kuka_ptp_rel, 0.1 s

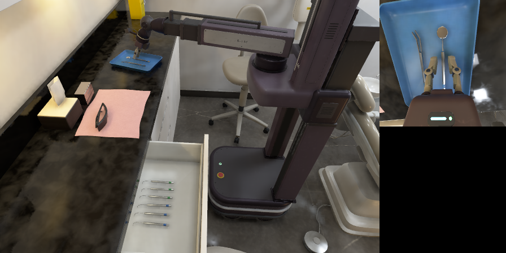R joints 15 69 67 6 -66 1, 726 -166 288, 42 -1 -91, -29 -95 -12, 21. Torso joints 693. Camera 353 1057 914, 5 -73 -68, -100 -7 0

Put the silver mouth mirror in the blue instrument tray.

PTP_REL {A1 0.22, A2 -7.1, A3 -7.1, A4 1.10, A5 3.23, A6 -0.79}
